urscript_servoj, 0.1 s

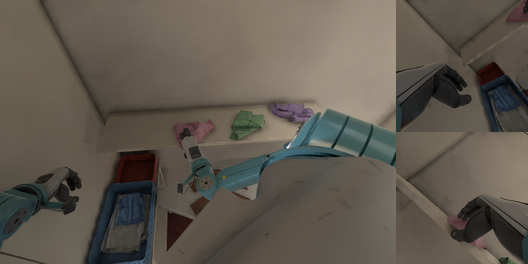R joints -1 50 -51 109 -65 -81 112, 403 -365 1187, 71 -39 -58, 51 -28 81, 34, tips 15 21 124, 21 69 125, 4 71 125. L joints 44 18 -58 102 25 -72 35, 470 -2 1238, 8 -8 -99, -86 49 -10, 21, tips 15 -29 124, 21 -65 125, 4 -65 125. Torso joints 651. Base. Head -49 46. Camera 64 -61 1710, 46 -52 -72, -75 -66 0
servoj([-0.0145, 0.8768, -0.8954, 1.9054, -1.1321, -1.4139, 1.9506]) # right
rq_move(166) # right
set_thumb([0.015, 0.021, 0.124]) # right
set_index([0.021, 0.069, 0.125]) # right
set_middle([0.004, 0.071, 0.125]) # right
servoj([0.7704, 0.3182, -1.0161, 1.7834, 0.4434, -1.2515, 0.6127]) # left
rq_move(200) # left
set_thumb([0.015, -0.029, 0.124]) # left
set_index([0.021, -0.065, 0.125]) # left
set_middle([0.004, -0.065, 0.125]) # left
set_torso([0.651])
set_base([0.000, 0.000, 0.0000])
set_head([-0.8505, 0.7993])

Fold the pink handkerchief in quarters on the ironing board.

servoj([-0.0168, 0.8728, -0.8976, 1.9054, -1.1361, -1.4170, 1.9493]) # right
rq_move(183) # right
set_thumb([0.015, 0.024, 0.124]) # right
set_index([0.021, 0.065, 0.125]) # right
set_middle([0.004, 0.067, 0.125]) # right
